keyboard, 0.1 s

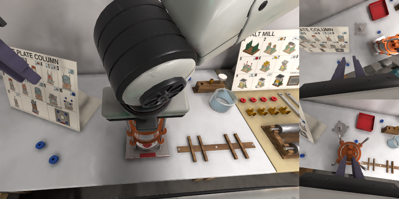R -10 298 174, -2 94 34, 100 0 7, 20. L -302 204 236, 3 99 14, 98 0 -19, 29. Base. Head -4 51. Camera 523, 0 78 63, 100 0 0

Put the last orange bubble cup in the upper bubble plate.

R> f4 s1 x6
